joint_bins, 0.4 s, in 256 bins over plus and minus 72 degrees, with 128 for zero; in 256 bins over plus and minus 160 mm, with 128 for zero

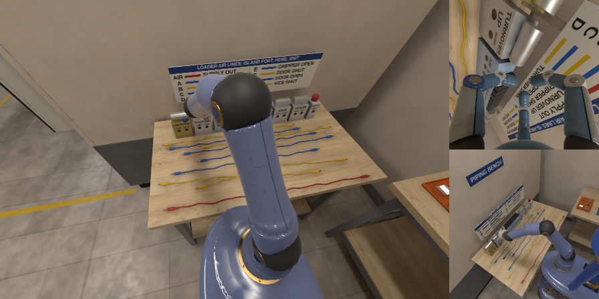R joints -21 26 -4 106 -85 25 101, 675 83 198, 76 -21 -62, 62 -5 78, 24, tips 0 -20 132, 18 10 132, -18 10 132. Torso joints 543. Base. Head -12 52. Camera 14 135 711, 60 -13 -79, -21 -98 0

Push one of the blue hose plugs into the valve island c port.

126 139 127 128 109 93 186 44 128 128 128 128 128 128 128 128 128 128 128 128 128 128 128
